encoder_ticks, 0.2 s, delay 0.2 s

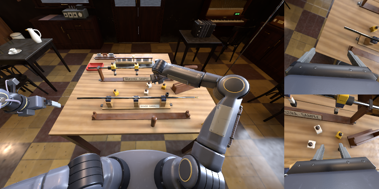R joints 16 53 57 85 92 -74 47, 614 -125 151, 46 -14 -88, 14 -96 23, 48. L joints 115 53 130 108 109 -89 23, 326 488 236, 40 12 -91, 29 -96 0, 110. Torso joints 485. Base. Head 0 50. Camera 49 1 675, 64 0 -77, 0 -100 0
2228,2651,2700,3014,3100,1205,2578,48,3354,2650,3526,3276,3288,1039,2311,110,485,0,0,2048,2047,2616

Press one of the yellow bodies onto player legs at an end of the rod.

2241,2706,2666,2893,3082,1214,2790,48,3354,2650,3526,3276,3288,1039,2311,110,485,0,0,2048,2047,2616
